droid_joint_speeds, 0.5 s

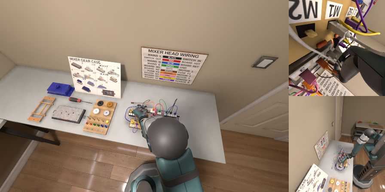R joints -99 55 114 -59 -89, -6 616 127, 47 84 -28, -88 43 -20, 0, tips 18 42 107, 19 51 108, 7 45 62. Torso joints 738. Base. Head 82 58. Camera -50 241 855, 7 52 -85, 99 -14 0

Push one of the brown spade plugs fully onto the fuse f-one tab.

[0.01, 0.00, 0.01, -0.01, 0.00, 1.00, 0.000, 0.000, 0.000, 0.000, 0.000, 0.000, 0.000, 0.000, 0.000, 0.000, 0.000, 0.000, 0.000, 0.00, 0.00]
